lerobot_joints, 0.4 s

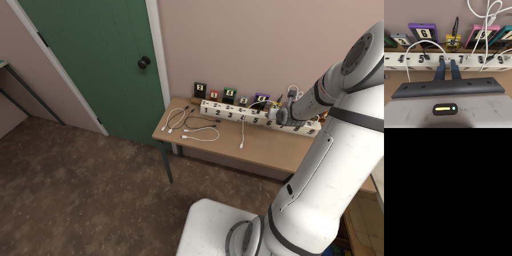R joints 8 26 126 -17 -21 4, 640 -58 132, 74 0 -67, 8 -99 9, 14. Torso joints 480. Base. Camera -4 173 705, 59 19 -78, 30 -95 0
{"j1.pos": 8.0, "j2.pos": 26.4, "j3.pos": 125.7, "j4.pos": -17.5, "j5.pos": -20.5, "j6.pos": 4.2, "grip.pos": 13, "t1.pos": 480.0, "forward.pos": 0.0, "left.pos": 0.0, "turn_left.pos": 0.0}

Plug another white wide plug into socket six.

{"j1.pos": 8.2, "j2.pos": 32.8, "j3.pos": 123.2, "j4.pos": -15.3, "j5.pos": -30.3, "j6.pos": 7.4, "grip.pos": 0, "t1.pos": 480.1, "forward.pos": -0.1, "left.pos": 0.0, "turn_left.pos": 0.0}
